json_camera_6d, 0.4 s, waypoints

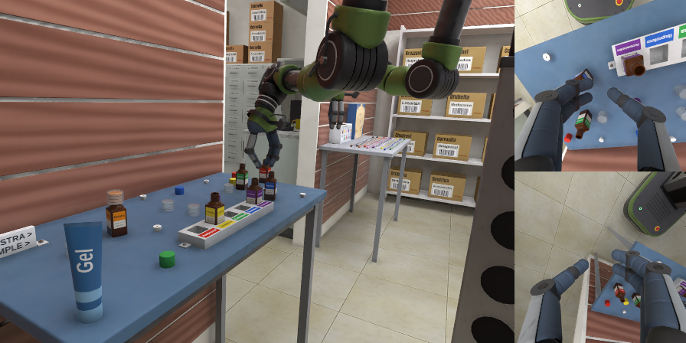R 286 -175 1275, -4 99 14, 4 15 -99, 33, tips 0 -25 146, 12 24 146, -12 24 146. L 18 -27 961, 4 96 27, -78 20 -60, 20, tips 0 19 145, 12 -18 146, -12 -18 146. Base. Camera 1091, 4 -98 -22
{"right": {"position": [0.286, -0.175, 1.275], "rotation": [0.998, 0.030, 0.047, 0.042, 0.146, -0.988], "gripper": 0.033, "thumb": [0.000, -0.025, 0.146], "index": [0.012, 0.024, 0.146], "middle": [-0.012, 0.024, 0.146]}, "left": {"position": [0.018, -0.027, 0.961], "rotation": [0.627, 0.187, -0.756, -0.778, 0.199, -0.596], "gripper": 0.020, "thumb": [0.000, 0.019, 0.145], "index": [0.012, -0.018, 0.146], "middle": [-0.012, -0.018, 0.146]}, "base": [0.000, 0.000, 0.000]}

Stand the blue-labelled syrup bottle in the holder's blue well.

{"right": {"position": [0.286, -0.175, 1.275], "rotation": [0.998, 0.030, 0.047, 0.042, 0.146, -0.988], "gripper": 0.033, "thumb": [0.000, -0.026, 0.146], "index": [0.012, 0.025, 0.147], "middle": [-0.012, 0.025, 0.147]}, "left": {"position": [0.039, -0.026, 1.007], "rotation": [0.619, 0.191, -0.761, -0.784, 0.187, -0.591], "gripper": 0.023, "thumb": [0.000, 0.020, 0.145], "index": [0.012, -0.020, 0.146], "middle": [-0.012, -0.019, 0.146]}, "base": [0.000, 0.000, 0.000]}
